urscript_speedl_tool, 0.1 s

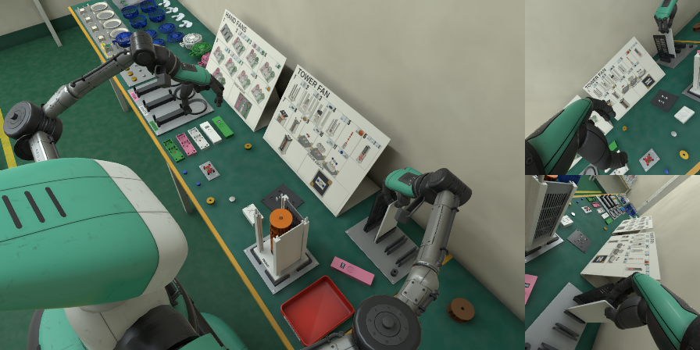R 313 783 514, 18 98 9, -54 2 84, 0, tips 15 40 124, 24 54 125, 6 54 125, -9 41 57, -21 39 53. L -185 650 753, 0 100 0, -92 0 -39, 66, tips 15 -6 124, 24 -87 125, 6 -87 125, -10 -40 66, -21 -39 60. Base. Camera 985, -3 79 61, 100 4 0

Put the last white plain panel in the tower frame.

speedl(in_tool([-0.023, -0.003, -0.131, 0.00, 0.00, 0.00]), a=5) # right
rq_move(255) # right
set_thumb([0.000, 0.000, 0.000]) # right
set_index([0.000, 0.000, 0.000]) # right
set_middle([0.000, 0.000, 0.000]) # right
set_ring([0.000, 0.000, 0.000]) # right
set_little([0.000, 0.000, 0.000]) # right
speedl(in_tool([0.000, 0.000, 0.000, 0.00, 0.00, 0.00]), a=5) # left
rq_move(81) # left
set_thumb([0.000, 0.000, 0.000]) # left
set_index([0.000, 0.000, 0.000]) # left
set_middle([0.000, 0.000, 0.000]) # left
set_ring([0.000, 0.000, 0.000]) # left
set_little([0.000, 0.000, 0.000]) # left
set_base([0.000, 0.000, 0.00])
